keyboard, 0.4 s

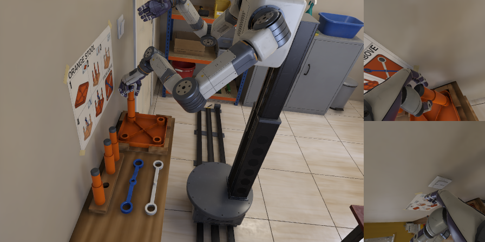R -96 294 1145, -3 -14 -99, -90 43 -3, 96, tips 15 -12 123, 21 106 124, 4 106 125, -13 107 122, -28 104 102. L -174 660 1010, 1 100 1, 98 -1 18, 35, tips 15 -22 124, 23 -72 125, 7 -72 125, -10 -40 66, -21 -39 59. Base. Camera 839, 6 62 78, 99 -10 0

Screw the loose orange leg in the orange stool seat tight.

L> d1 q38
